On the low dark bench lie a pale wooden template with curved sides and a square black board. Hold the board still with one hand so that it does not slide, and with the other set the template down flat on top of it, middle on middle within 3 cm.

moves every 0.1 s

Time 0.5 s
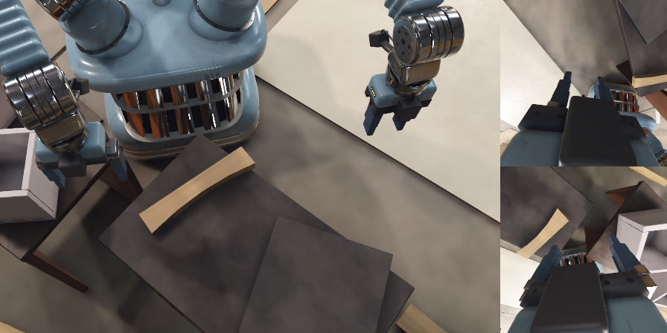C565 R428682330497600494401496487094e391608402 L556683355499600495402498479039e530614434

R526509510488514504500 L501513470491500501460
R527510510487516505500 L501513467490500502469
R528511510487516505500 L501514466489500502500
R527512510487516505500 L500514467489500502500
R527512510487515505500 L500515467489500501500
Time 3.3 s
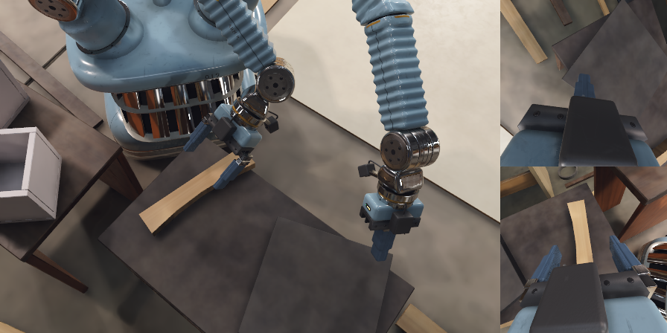C565 R471710347440564453438500579094e455630420 L557717305492582443403481485000e541640411

R500499500
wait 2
L500500500
L500502500
L500504501
L500505501
L500505501
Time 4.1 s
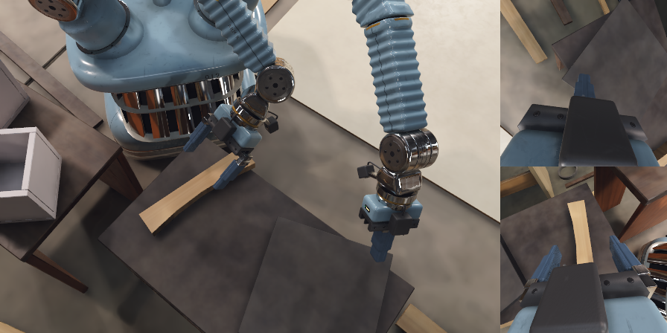C565 R471710347440564453438500579094e455630420 L557719305492582444403481485000e541641411

L500505500
L501504501
L501504501
L500503501
hold
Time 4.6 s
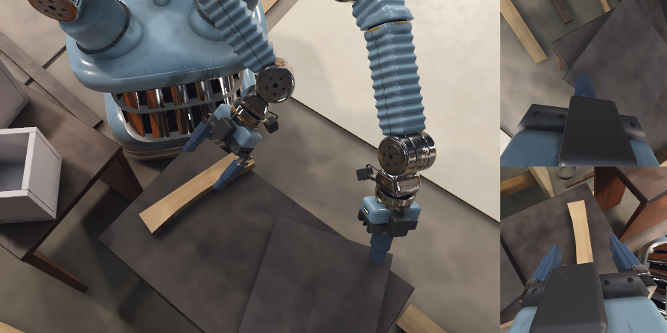C565 R471710347440564453438500579094e455630420 L557721305492582443403481485000e542642410

hold
hold
L500500501
L500502501
L500503500
L500505500
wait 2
R498508498
R496517495
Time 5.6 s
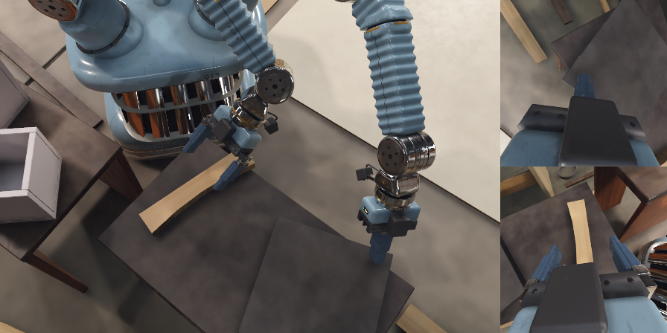C565 R470712347440564453438500579094e455631420 L557721305493582443403481485000e542642410

R494524493
R494524493500500500475
R494520495
R495514497
R497507498 L500504500
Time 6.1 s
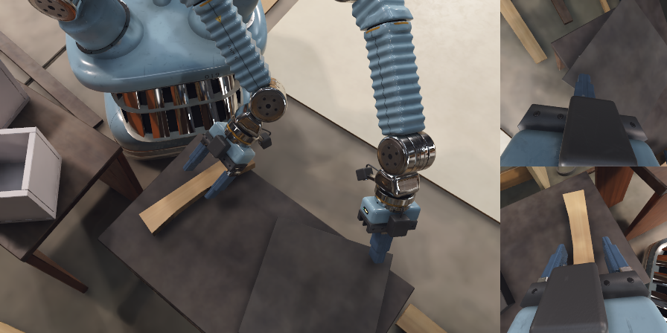C565 R468722344440564453438500579069e458636417 L557721305493582443403481485000e542642410

hold
hold
R501499501500500500460
R500499501500500500460
R500499501500500500460
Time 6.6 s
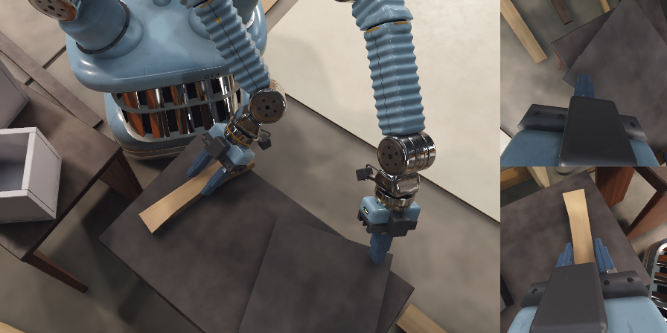C565 R468722344440564453438500579037e458636417 L557721305492582443403481485000e542642410

R500499500500500500460
hold
hold
R500498501
R501493501
R501485501
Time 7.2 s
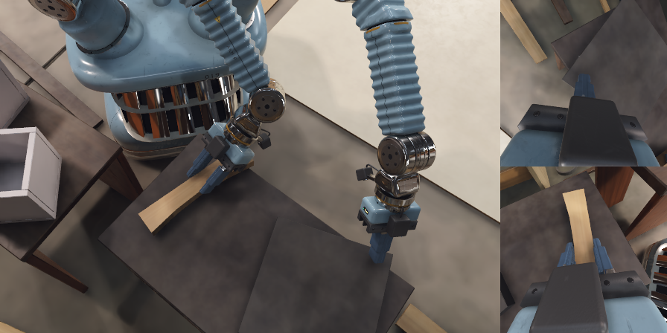C565 R468721344440565453438500579037e458636417 L557721305492582443403481485000e542642410

R501478500
R500475500
R500481501
hold
hold
